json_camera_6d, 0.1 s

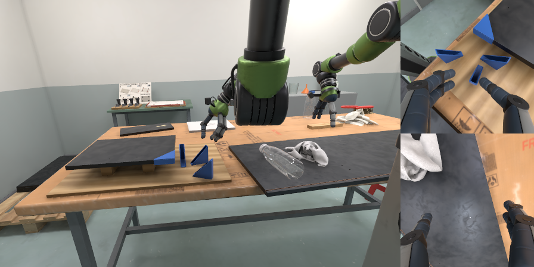R 577 -64 890, 4 95 31, 10 -31 95, 126, tips 0 -75 146, 12 74 147, -12 74 147. L 34 9 745, -34 93 -16, -65 -11 75, 44, tips 0 31 145, 12 -30 147, -12 -30 146. Base. Camera 367, -3 -95 -31
{"right": {"position": [0.577, -0.064, 0.890], "rotation": [-0.994, 0.003, 0.106, 0.100, -0.309, 0.946], "gripper": 0.126, "thumb": [0.000, -0.075, 0.146], "index": [0.012, 0.074, 0.147], "middle": [-0.012, 0.074, 0.147]}, "left": {"position": [0.034, 0.009, 0.745], "rotation": [-0.677, -0.359, -0.642, -0.652, -0.112, 0.750], "gripper": 0.044, "thumb": [0.000, 0.031, 0.145], "index": [0.012, -0.030, 0.147], "middle": [-0.012, -0.030, 0.146]}, "base": [0.000, 0.000, 0.000]}

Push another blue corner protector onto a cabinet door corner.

{"right": {"position": [0.577, -0.064, 0.889], "rotation": [-0.994, 0.003, 0.106, 0.100, -0.309, 0.946], "gripper": 0.126, "thumb": [0.000, -0.075, 0.146], "index": [0.012, 0.074, 0.147], "middle": [-0.012, 0.074, 0.147]}, "left": {"position": [0.055, 0.021, 0.768], "rotation": [-0.624, -0.604, -0.496, -0.437, -0.256, 0.862], "gripper": 0.044, "thumb": [0.000, 0.031, 0.145], "index": [0.012, -0.030, 0.147], "middle": [-0.012, -0.030, 0.146]}, "base": [0.000, 0.000, 0.000]}
